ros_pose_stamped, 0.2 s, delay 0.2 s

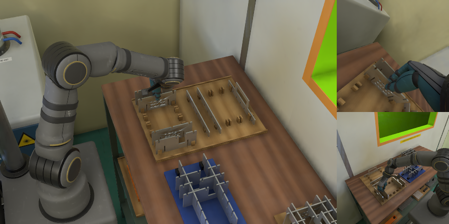R 396 239 64, 0 1 -100, 0 100 1, 0, tips 13 32 105, 18 45 106, 4 45 106. Base. Camera 116 -702 1015, 22 65 -72, 95 -32 0
pose: {position: {x: 0.3962, y: 0.2386, z: 0.0638}, orientation: {x: 0.002, y: -1.000, z: -0.004, w: 0.000}}
gripper: {position: 0.0001}
thumb: {thumb_x: 0.0128, thumb_y: 0.0322, thumb_z: 0.1055}
index: {index_x: 0.0176, index_y: 0.0450, index_z: 0.1063}
middle: {middle_x: 0.0038, middle_y: 0.0449, middle_z: 0.1060}
base: {forward: 0.0000, left: 0.0000, turn_left: 0.000}

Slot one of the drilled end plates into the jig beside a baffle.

pose: {position: {x: 0.3960, y: 0.2394, z: 0.0706}, orientation: {x: 0.002, y: -1.000, z: -0.004, w: 0.000}}
gripper: {position: 0.0000}
thumb: {thumb_x: 0.0137, thumb_y: 0.0450, thumb_z: 0.1004}
index: {index_x: 0.0175, index_y: 0.0375, index_z: 0.1031}
middle: {middle_x: 0.0038, middle_y: 0.0435, middle_z: 0.1038}
base: {forward: 0.0001, left: 0.0000, turn_left: 0.000}
